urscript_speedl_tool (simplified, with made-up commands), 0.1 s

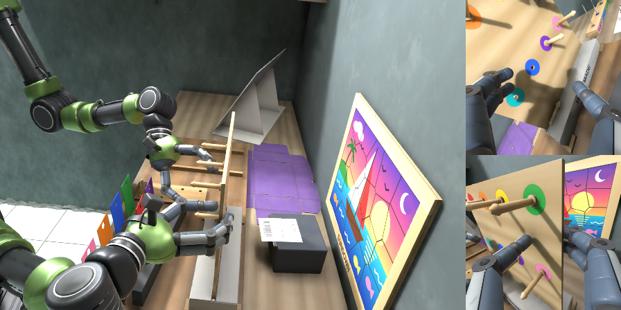R 8 386 457, 85 0 53, 53 0 -85, 31, tips 0 -25 145, 12 23 146, -12 23 147. L -41 453 641, 70 23 -68, -57 75 -33, 82, tips 0 50 146, 12 -49 147, -12 -49 147. Base. Camera 614, 5 50 86, 100 -9 0

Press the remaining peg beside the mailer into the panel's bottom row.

right: speedl(in_tool([0.000, 0.000, 0.000, 0.00, 0.00, 0.00]), a=5)
right: rq_move(194)
right: set_thumb([0.000, 0.000, 0.000])
right: set_index([0.000, 0.000, 0.000])
right: set_middle([0.000, 0.000, 0.000])
left: speedl(in_tool([-0.036, 0.007, -0.001, 0.22, -0.52, -0.76]), a=5)
left: rq_move(89)
left: set_thumb([0.000, 0.000, 0.000])
left: set_index([0.000, 0.000, 0.000])
left: set_middle([0.000, 0.000, 0.000])
set_base([0.000, 0.000, 0.00])
